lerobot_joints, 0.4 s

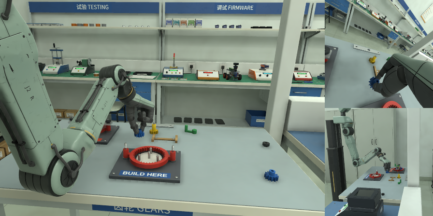R joints 12 9 117 -15 -89 20, 589 -145 75, 4 -2 -100, 80 -59 4, 2, tips 19 41 148, 21 71 150, 8 53 77, -14 50 69. Torso joints 613. Base. Camera -249 -301 415, 96 8 -29, 8 -100 2
{"j1.pos": 11.9, "j2.pos": 8.7, "j3.pos": 116.8, "j4.pos": -15.1, "j5.pos": -88.8, "j6.pos": 19.9, "grip.pos": 2, "thumb_x.pos": 19.0, "thumb_y.pos": 40.6, "thumb_z.pos": 148.0, "index_x.pos": 21.3, "index_y.pos": 70.9, "index_z.pos": 149.7, "middle_x.pos": 8.3, "middle_y.pos": 52.8, "middle_z.pos": 77.3, "ring_x.pos": -13.6, "ring_y.pos": 50.5, "ring_z.pos": 68.7, "t1.pos": 613.3, "forward.pos": 0.0, "left.pos": 0.0, "turn_left.pos": 0.0}

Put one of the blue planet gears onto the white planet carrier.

{"j1.pos": 24.7, "j2.pos": 3.0, "j3.pos": 128.1, "j4.pos": -3.9, "j5.pos": -92.2, "j6.pos": 5.0, "grip.pos": 0, "thumb_x.pos": 21.3, "thumb_y.pos": 55.1, "thumb_z.pos": 143.4, "index_x.pos": 23.2, "index_y.pos": 57.6, "index_z.pos": 145.3, "middle_x.pos": 8.3, "middle_y.pos": 53.5, "middle_z.pos": 75.7, "ring_x.pos": -13.6, "ring_y.pos": 50.7, "ring_z.pos": 68.2, "t1.pos": 613.3, "forward.pos": -0.1, "left.pos": 0.0, "turn_left.pos": 0.0}
